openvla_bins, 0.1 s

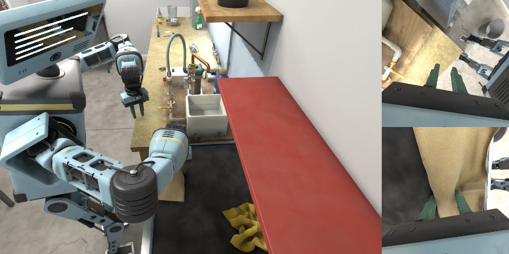R -54 178 896, -1 74 67, -100 4 -6, 44. L -248 -59 1030, -1 75 66, -86 34 -39, 28. Base. Camera 746, 0 -74 -67

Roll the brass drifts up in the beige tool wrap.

128 128 128 128 128 128 79 128 128 128 128 128 128 65 128 128 128
